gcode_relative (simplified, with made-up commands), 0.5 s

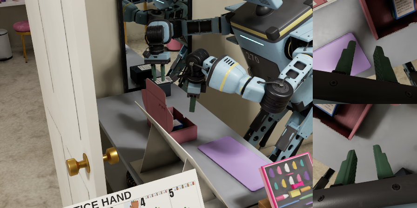R 558 -147 204, 0 12 -99, 75 -66 -8, 29. L 540 144 186, 2 -14 -99, -54 -83 11, 32. Base. Camera 1192 1344 875, -34 -83 -44, -92 40 -3

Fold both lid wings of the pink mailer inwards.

T1 G91 G1 X21.3 Y-8.9 Z7.6 A4.1 B-2.1 C10.4 S31.8
T2 G91 G1 X24.5 Y20.9 Z18.4 A-5.3 B-6.1 C-18.3 S31.6
